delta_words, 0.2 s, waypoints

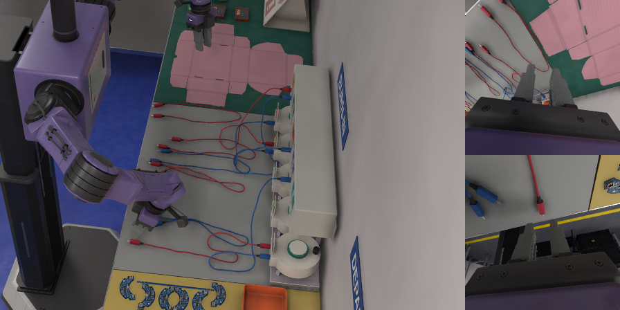R -133 1463 1182, -40 91 6, -15 0 -99, 26. L 23 1297 1845, 12 98 -12, 69 0 72, 27. Base. Camera 2329, 6 70 71, 100 -9 0

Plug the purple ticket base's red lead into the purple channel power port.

R down 2 tipaway 0 L right 0 B500500500
